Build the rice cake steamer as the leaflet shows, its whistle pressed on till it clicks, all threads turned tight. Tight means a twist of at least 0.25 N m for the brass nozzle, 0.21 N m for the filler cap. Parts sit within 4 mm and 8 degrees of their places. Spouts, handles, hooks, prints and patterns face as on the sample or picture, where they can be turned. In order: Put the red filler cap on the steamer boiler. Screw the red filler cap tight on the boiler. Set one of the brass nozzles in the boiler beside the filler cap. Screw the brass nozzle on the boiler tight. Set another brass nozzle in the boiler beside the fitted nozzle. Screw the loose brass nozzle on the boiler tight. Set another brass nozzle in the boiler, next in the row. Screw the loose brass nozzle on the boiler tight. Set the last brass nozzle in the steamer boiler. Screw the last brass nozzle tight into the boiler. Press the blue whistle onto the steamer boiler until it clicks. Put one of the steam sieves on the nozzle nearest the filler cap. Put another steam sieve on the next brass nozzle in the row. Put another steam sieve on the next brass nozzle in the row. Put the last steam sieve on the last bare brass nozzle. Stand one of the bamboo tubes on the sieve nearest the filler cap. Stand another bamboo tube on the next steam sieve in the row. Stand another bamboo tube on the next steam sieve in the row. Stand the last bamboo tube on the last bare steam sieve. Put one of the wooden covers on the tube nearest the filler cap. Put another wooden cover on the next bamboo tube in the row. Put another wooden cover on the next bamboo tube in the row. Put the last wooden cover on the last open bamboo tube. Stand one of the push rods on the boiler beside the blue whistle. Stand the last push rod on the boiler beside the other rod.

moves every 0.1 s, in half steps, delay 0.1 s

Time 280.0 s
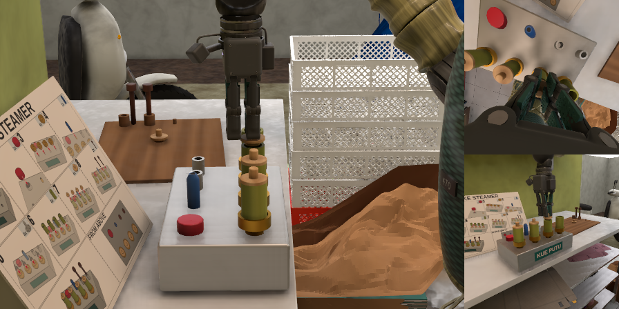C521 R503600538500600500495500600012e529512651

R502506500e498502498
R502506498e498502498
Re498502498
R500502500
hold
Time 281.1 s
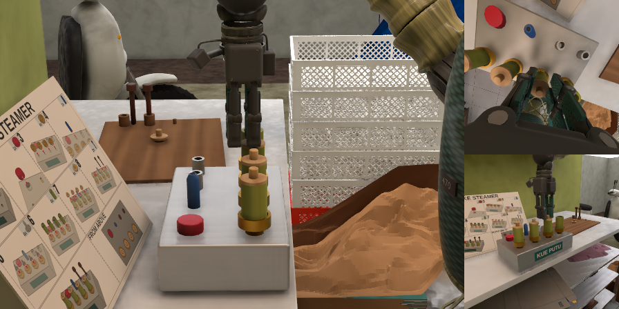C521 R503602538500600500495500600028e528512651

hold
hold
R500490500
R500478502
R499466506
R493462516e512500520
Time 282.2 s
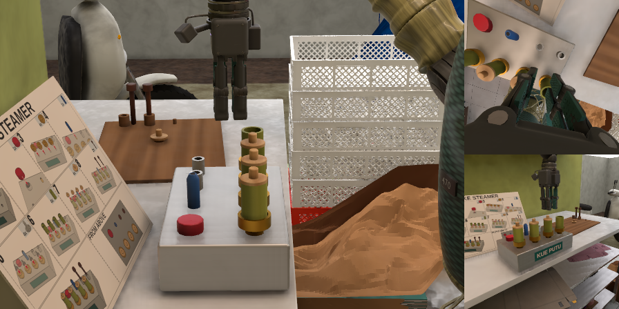C521 R495595555500600499495501600028e535519670

R453514613e529552584
R451524614502500500500e528556580
R451528612e527558574
R451536614e527562572
R451542614e528562568
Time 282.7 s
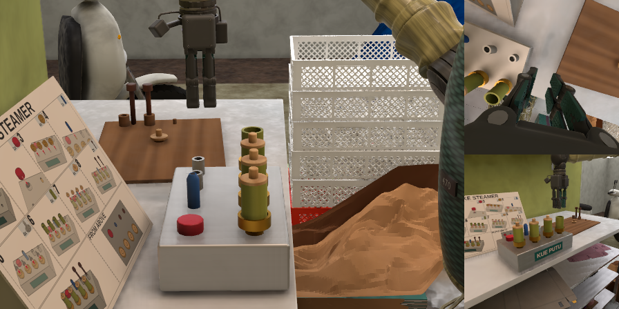C521 R482601586500600499495501600028e543535692

R451548614e529562562
R451552614e528564558
R451552614e527564552
R451552614e527560546
R451552614e526556540
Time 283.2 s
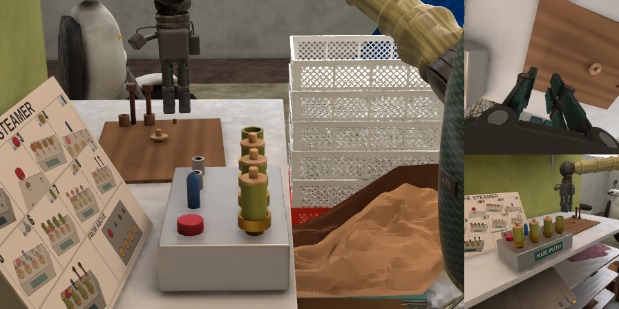C521 R469614617500600499495501600028e551552708

R451548614e525550536
R453542609e520546529
R455536601e517540523
R464528576
R476522554
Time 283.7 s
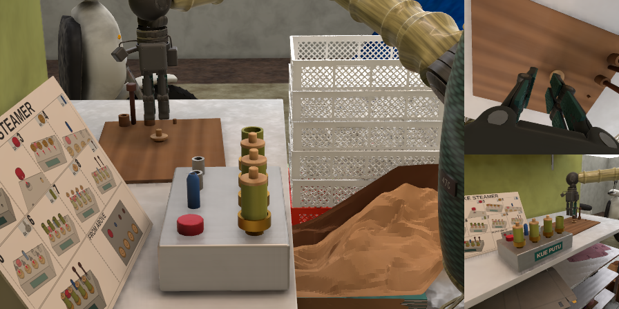C521 R457626647501600499495501600028e556564715

R489514525
R495510507
hold
hold
hold
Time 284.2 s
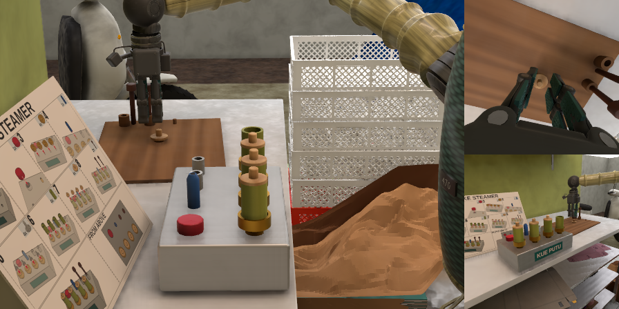C521 R454629652500600500495500600028e556565715

hold
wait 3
R502508498
R500518500
R500528500
R500530500
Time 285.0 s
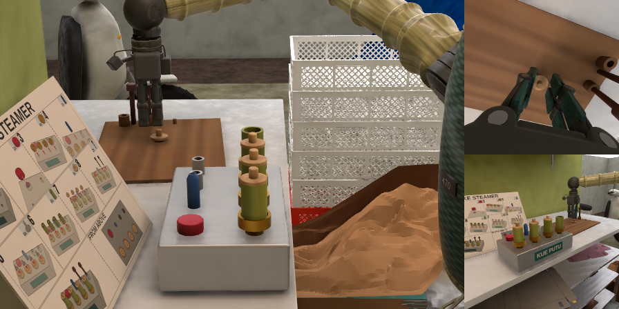C521 R454633652500600500495500600028e556566716

R502528500
R502522500
R500516498
R500508498
hold
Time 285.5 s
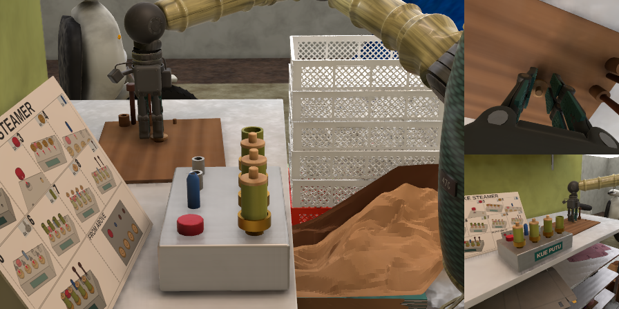C521 R454639652500600500495500600028e555567716

hold
R500498498500500500482
R500500498
hold
hold
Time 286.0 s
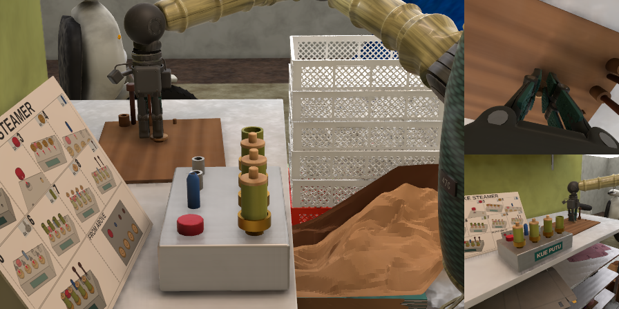C521 R454638652500600500495500600013e555567716

hold
R502498500500500500497
R502498500500500500497
R500498498500500500505
R500500498
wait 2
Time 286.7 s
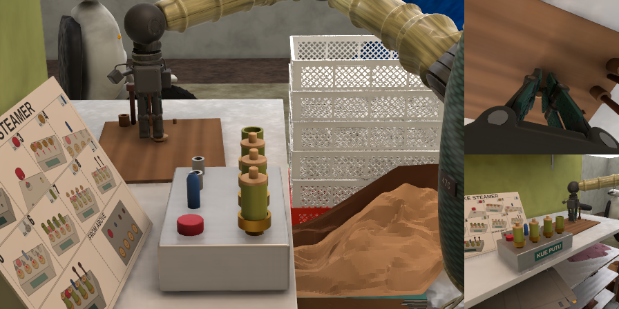C521 R454639652500600500495500600012e555567716

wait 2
R502488498
R503474495e502500502
R509444482e504490499
R517418464e503474493
R530400437e499458486
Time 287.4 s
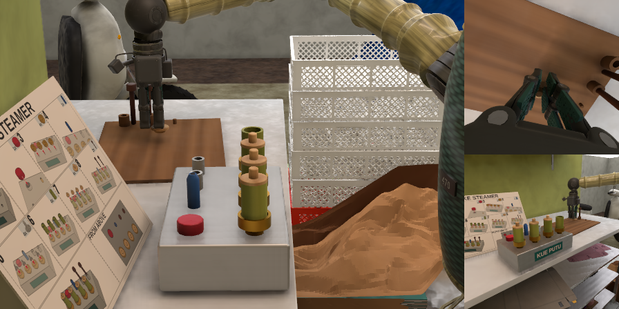C521 R456628648500600500495500600012e556564715

R542392414e496448480
R550392402e491442473
R553394398e489434467
R555406395e488432462
R553420396e486436460
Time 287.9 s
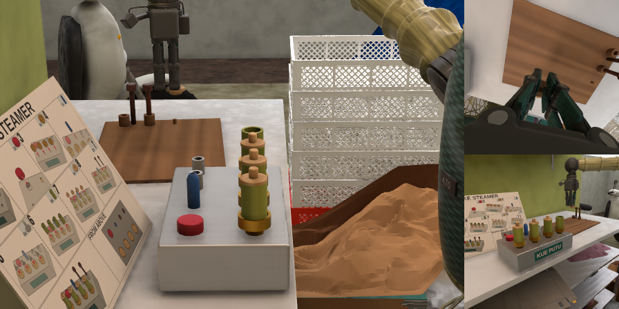C521 R469600623499600500495500600012e554548708

R553450396e482444459
R553478396e480450459
R553496396e477454456
R553500396e474454452
R553502396e471454449
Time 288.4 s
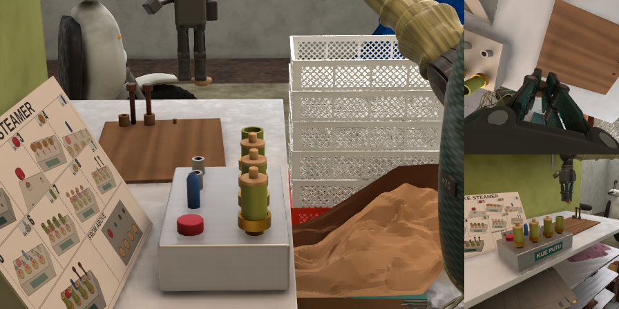C521 R483593595500600501495499600012e549534696

R553504396e470454443
R554506393e471452436
R553508396e470454433
R551506400e472456430
R547508407e474458432
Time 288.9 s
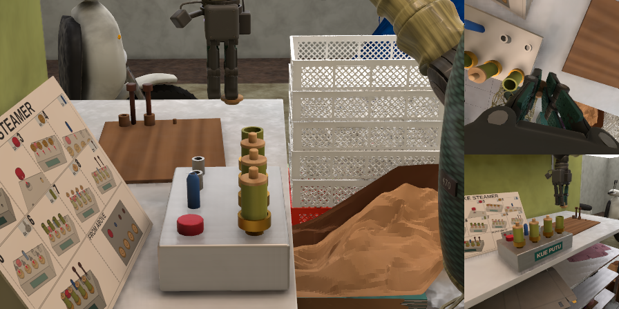C521 R497594568500600501495499600012e541521678

R535508428e479470445
R523506453e484482462
R511506475e490494482
R504504491e497500495
Re500502498
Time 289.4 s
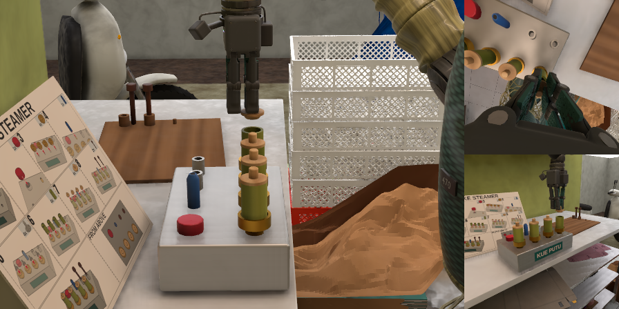C521 R503595556500600500495500600012e538516669

hold
hold
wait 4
R500512500
R500522500
R500524500
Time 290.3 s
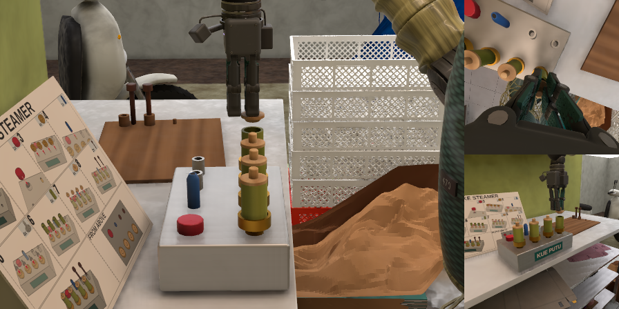C521 R503598556500600500495500600012e537516669

R500518500
R500512500
R500506500
R500506500e494506501
R500506500e494506501
